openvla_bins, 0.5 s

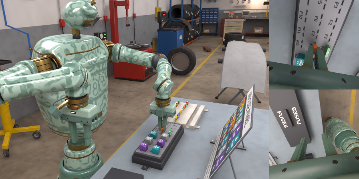R -170 161 772, 2 94 33, -92 -11 37, 40. L 130 180 1127, 3 94 33, 90 12 -42, 7. Base. Camera 618, -3 -95 -32

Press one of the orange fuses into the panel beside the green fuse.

128 128 128 128 128 128 92 129 143 132 128 128 128 1 128 128 128
